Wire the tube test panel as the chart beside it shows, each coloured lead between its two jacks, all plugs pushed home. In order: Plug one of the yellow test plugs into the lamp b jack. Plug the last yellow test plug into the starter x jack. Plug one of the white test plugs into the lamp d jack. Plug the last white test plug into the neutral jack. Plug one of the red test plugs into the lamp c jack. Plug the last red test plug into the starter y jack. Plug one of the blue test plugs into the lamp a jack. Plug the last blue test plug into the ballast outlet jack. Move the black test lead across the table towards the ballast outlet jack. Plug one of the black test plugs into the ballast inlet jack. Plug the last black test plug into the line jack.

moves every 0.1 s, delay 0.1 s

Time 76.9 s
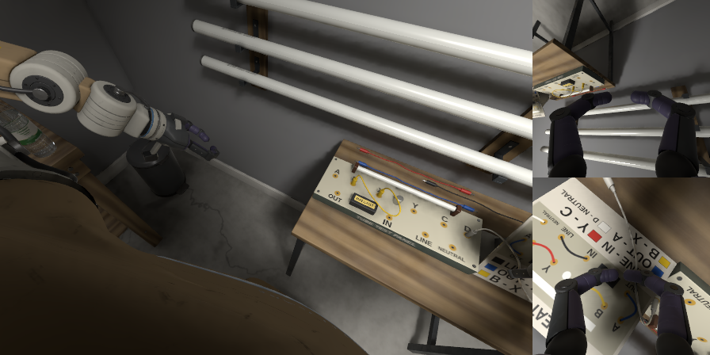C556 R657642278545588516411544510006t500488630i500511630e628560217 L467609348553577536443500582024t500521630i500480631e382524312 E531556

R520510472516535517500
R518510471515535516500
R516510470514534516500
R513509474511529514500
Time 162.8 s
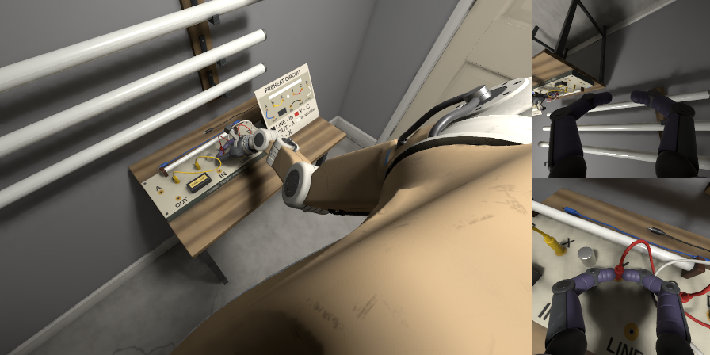C556 R461660389430561538544495589006t500485631i500508631e523597310 L381609236481577562404500470024t500521630i500480630e391531142 E458556

Rt500495500i500511499
Rt500494501i500512501
Rt500497500
Ri500503501
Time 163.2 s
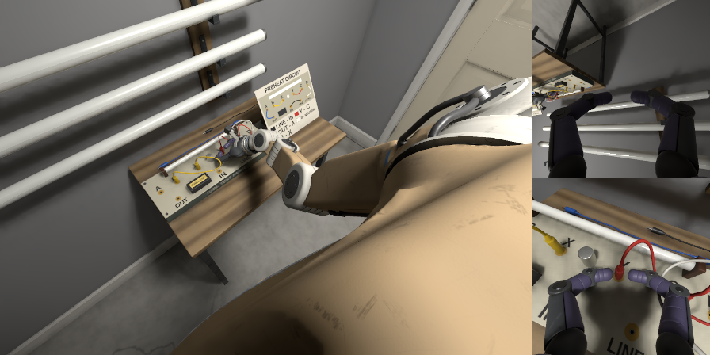C556 R461660388430561538544495589021t500480631i500518630e523598309 L381609236481577562404500470024t500521630i500480630e391530142 E458556

hold
Ri500499500
R501498499t500501500i500498500 L497497503501498501500t500494500i500505500
R501498497 L490495510504495503500
R504496495t500501500 L478493521507490506500i500505500
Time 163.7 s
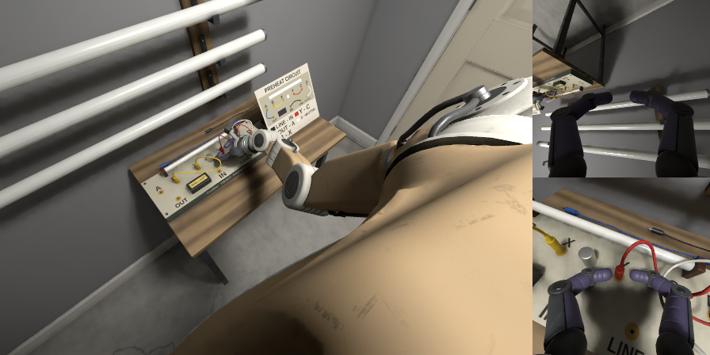C556 R461660388430561538544495589022t500480630i500519631e523598309 L380609237480576562405500469019t500518630i500482631e391530142 E458556

R508493494 L466492531509483509500t500497500i500505500
R512489493 L459495536509476509500t500498500i500505500
R514486492 L457502535507471508500t500497500
R517485491501499500500 L465510528502471504500t500499499i500503499
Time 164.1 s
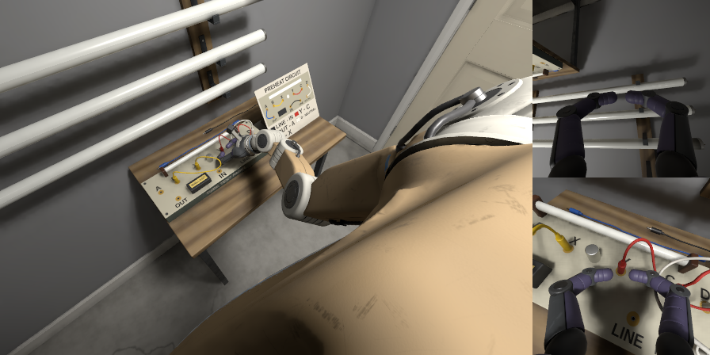C556 R464657386430561538545495589020t500481630i500518631e523599305 L365607249456565562416496446009t500513630i500488631e388549147 E458556

R518483491502498499500 L476516520498474499500t500495496i500509495
R518480491507492496500t500498500i500503500 L486519512495478496500t500499498i500503498
R517475492515484491500 L492523507493481492500t500496498i500507497
R516472493523477486500 L498524504493484490500t500502502i500495503e492505555
